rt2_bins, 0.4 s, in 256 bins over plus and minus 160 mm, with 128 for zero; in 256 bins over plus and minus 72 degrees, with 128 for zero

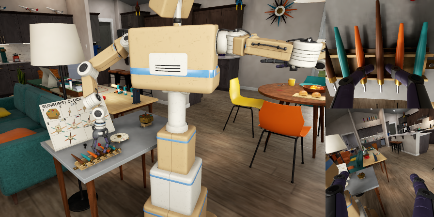R 233 -452 494, 54 83 -14, 79 -56 -27, 126, tips 0 -74 146, 0 74 147. L -209 380 31, -8 3 -100, 94 -34 -8, 23, tips 0 20 146, 0 -19 147. Base. Camera -1069 -385 637, 87 38 -31, 40 -92 -2

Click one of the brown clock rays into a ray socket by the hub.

0 128 128 128 128 128 128 0 128 128 128 128 128 128 128 128 127 128 128 127 210 128 128 128 128 128 128 128 128 128
